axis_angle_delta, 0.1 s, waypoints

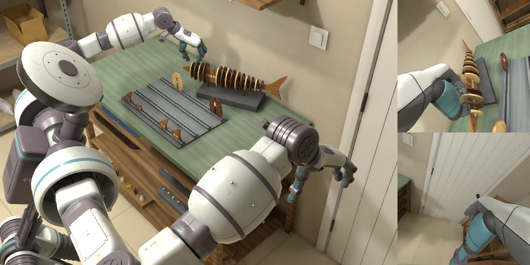R 615 -560 516, 0 0 -100, 100 0 0, 119, tips 21 -14 152, 30 130 154, 6 130 155. L 776 597 205, 14 15 -98, -87 50 -5, 31, tips 22 -32 153, 30 -83 154, 6 -84 154. Base. Camera 57 -1144 1360, 29 70 -65, 91 -41 -3

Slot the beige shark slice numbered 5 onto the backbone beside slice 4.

right position: 0.0 0.0 0.0; rotation: -0.86 0.51 0.01 0.1
left position: -1.9 1.1 -0.5; rotation: -0.03 -0.03 1.00 12.9; gripper: 3.1; thumb: 0.0 0.0 0.0; index: 0.0 0.0 0.0; middle: 0.0 0.0 0.0
base: 0.0 0.0 0.0
